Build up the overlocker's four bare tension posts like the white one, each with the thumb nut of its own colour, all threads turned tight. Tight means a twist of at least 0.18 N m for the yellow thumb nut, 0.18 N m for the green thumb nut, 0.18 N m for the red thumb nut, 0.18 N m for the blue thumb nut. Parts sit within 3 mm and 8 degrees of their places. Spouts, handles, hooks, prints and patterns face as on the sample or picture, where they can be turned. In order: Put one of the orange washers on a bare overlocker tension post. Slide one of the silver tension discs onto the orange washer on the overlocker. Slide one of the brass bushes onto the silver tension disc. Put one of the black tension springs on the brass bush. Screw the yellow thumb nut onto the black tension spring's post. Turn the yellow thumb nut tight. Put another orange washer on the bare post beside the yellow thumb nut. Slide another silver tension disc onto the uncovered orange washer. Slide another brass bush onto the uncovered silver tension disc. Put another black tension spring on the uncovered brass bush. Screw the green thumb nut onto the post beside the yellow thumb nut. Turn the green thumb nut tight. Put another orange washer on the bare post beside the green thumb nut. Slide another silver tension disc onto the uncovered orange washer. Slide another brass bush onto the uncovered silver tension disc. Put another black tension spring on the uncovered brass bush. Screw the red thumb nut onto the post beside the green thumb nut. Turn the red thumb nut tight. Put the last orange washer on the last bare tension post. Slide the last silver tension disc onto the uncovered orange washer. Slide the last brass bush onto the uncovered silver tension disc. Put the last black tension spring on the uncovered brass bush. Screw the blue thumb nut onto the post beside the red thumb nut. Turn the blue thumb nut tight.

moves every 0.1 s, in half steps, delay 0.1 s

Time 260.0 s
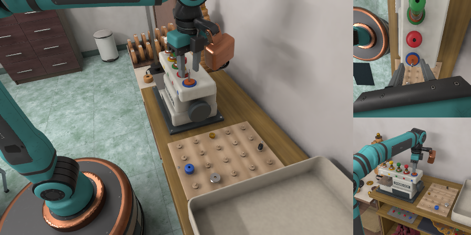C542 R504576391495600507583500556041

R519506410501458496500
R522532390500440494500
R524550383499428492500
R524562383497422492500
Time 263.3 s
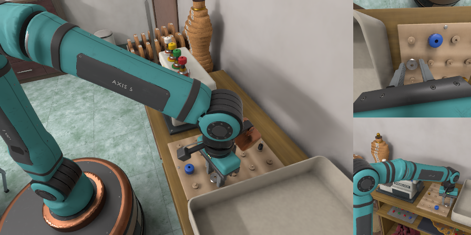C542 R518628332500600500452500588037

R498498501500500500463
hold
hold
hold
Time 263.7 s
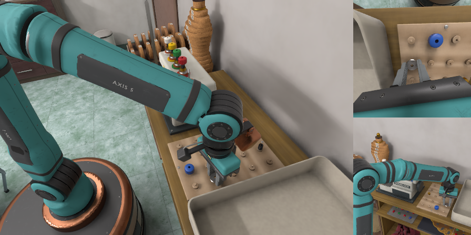C542 R518629332499600500452500588026

R498496501
R498486501
R496470501
R494444513
R492418526499502498500
R488400545499506498500
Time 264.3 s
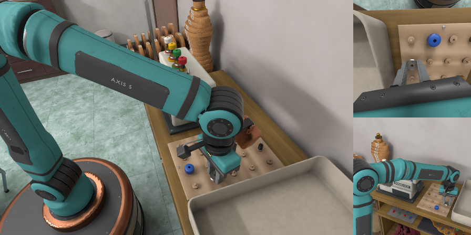C542 R518624333500600500452500588026

R485390559500510500500
R481388571502510499500
R480390580502512499500
R478394587502512499500
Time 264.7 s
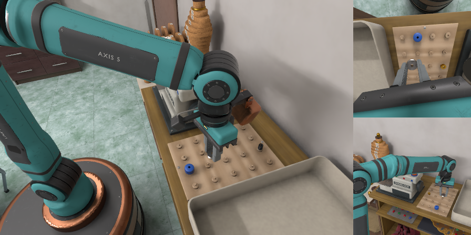C542 R516607342500600500456500590026

R476398592500512500500
R475402596501512502500
R474406599501512502500
R475412602500512500500
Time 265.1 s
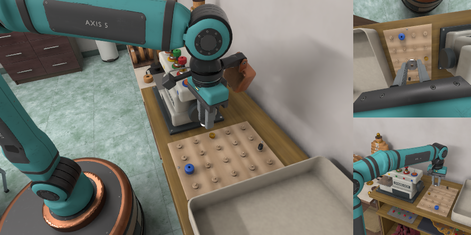C542 R512591357500600499463501593026

R475416607500512500500
R472422612502512499500
R471432615502510499500
R472450612502510499500
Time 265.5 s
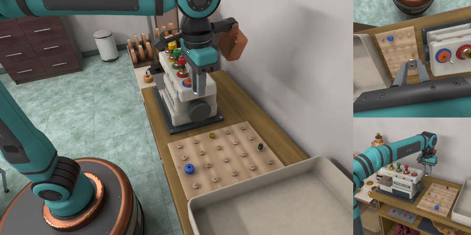C542 R509578374500600499469501595026

R473466603
R480488580
R485504552
R491508527
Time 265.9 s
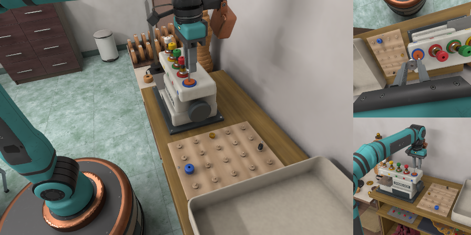C542 R505573390500600499472501596026

hold
R497500503
R498498501500502500500
hold
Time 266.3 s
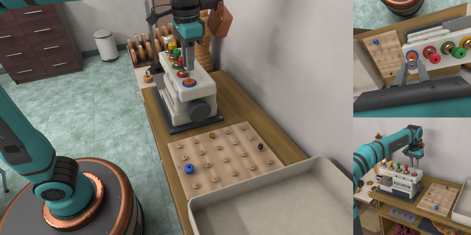C542 R504574392500600500472500596026

hold
hold
R498502501
R500506500
R500510500
